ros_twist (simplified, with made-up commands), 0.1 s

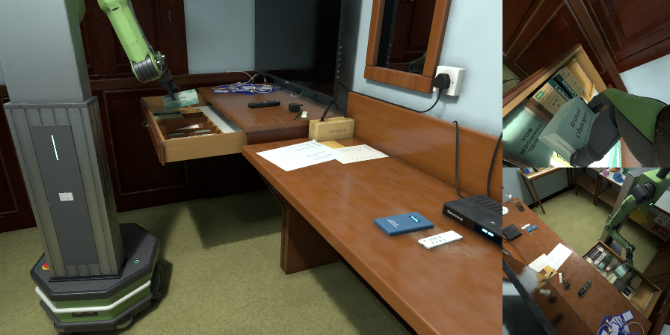R 439 -326 853, 5 -42 -91, 99 17 -3, 78, tips 15 1 125, 24 95 126, 6 95 125, -10 43 56. Base. Camera -1356 -580 1226, 92 -7 -39, -8 -100 0

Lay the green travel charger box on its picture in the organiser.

twist: {linear: {x: -0.094, y: 0.107, z: -0.127}, angular: {x: 0.10, y: -0.05, z: 0.33}}
gripper: {position: 0.063}
thumb: {thumb_x: 0.000, thumb_y: 0.000, thumb_z: 0.000}
index: {index_x: 0.000, index_y: 0.000, index_z: 0.000}
middle: {middle_x: 0.000, middle_y: 0.000, middle_z: 0.000}
ring: {ring_x: 0.000, ring_y: 0.000, ring_z: 0.000}
cmd_vel: {linear: {x: 0.000, y: 0.000}, angular: {z: 0.00}}
